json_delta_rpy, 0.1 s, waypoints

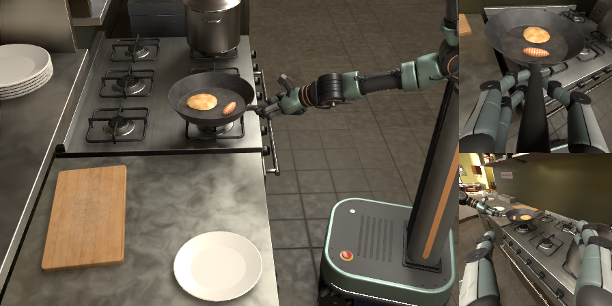R 487 -351 290, 46 88 -13, 89 -45 10, 126, tips 0 -75 146, 12 74 147, -12 74 147. L 457 184 124, 82 -21 -53, -20 -98 7, 8, tips 0 16 145, 12 -16 146, -12 -2 144. Camera 194 1445 974, 22 -75 -62, -96 -27 -1

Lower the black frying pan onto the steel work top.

{"right": {"position": {"x": -0.5, "y": -0.2, "z": 0.1}, "rotation": {"roll": -0.1, "pitch": -0.1, "yaw": 0.0}}, "left": {"position": {"x": -8.2, "y": 53.1, "z": 6.6}, "rotation": {"roll": 1.3, "pitch": -1.9, "yaw": -7.6}, "grip": 0.00, "thumb": {"thumb_x": 0.0, "thumb_y": -24.5, "thumb_z": -12.6}, "index": {"index_x": 0.0, "index_y": 22.2, "index_z": -9.2}, "middle": {"middle_x": 0.0, "middle_y": 10.2, "middle_z": -5.2}}}
